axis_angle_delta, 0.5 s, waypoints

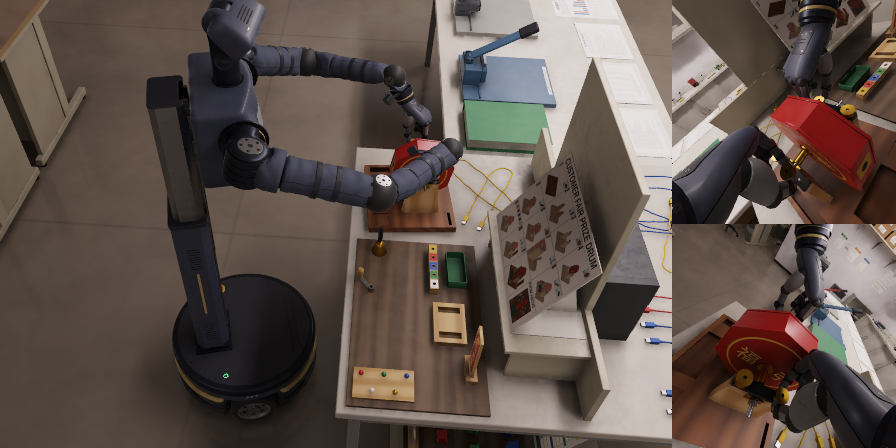R 646 -15 178, 0 2 -100, 28 96 2, 9, tips 15 30 124, 15 63 125, 7 45 63, -10 43 56, -22 42 51. L 622 143 196, -8 -9 -99, -84 54 2, 10, tips 15 -29 124, 15 -62 125, 7 -45 62, -10 -43 56, -22 -41 51. Base. Camera 45 -1425 1535, 14 67 -73, 98 -18 2

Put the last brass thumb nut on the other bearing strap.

right position: 0.0 0.0 -0.1; rotation: -0.81 0.52 -0.26 0.1; gripper: 0.0; thumb: 0.1 1.0 -0.3; index: 0.1 -0.9 -0.3; middle: 0.0 0.0 0.0; ring: 0.0 0.0 0.0; little: 0.0 0.0 0.1
left position: -0.4 0.2 0.1; rotation: -0.04 0.15 0.99 21.7; gripper: 0.0; thumb: 0.1 -1.0 -0.3; index: 0.2 1.0 -0.3; middle: 0.0 0.0 0.0; ring: 0.0 0.1 0.0; little: 0.1 0.0 0.1
base: 0.0 0.0 0.0
